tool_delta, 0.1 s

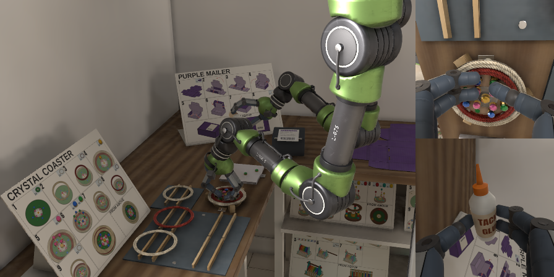R 75 614 1726, -98 21 1, -21 -98 -5, 26, tips 0 -22 146, 12 21 146, -12 21 146. L 12 736 1323, 10 99 -4, -91 10 41, 11, tips 0 14 128, 12 -14 131, -12 -14 130. Base. Camera 1546, -2 38 93, 100 5 0

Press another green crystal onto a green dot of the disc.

R500500500500500500485t500508497i500494499m500493498 L500499499500500500503t500503503i500500500m500500500 B500500500
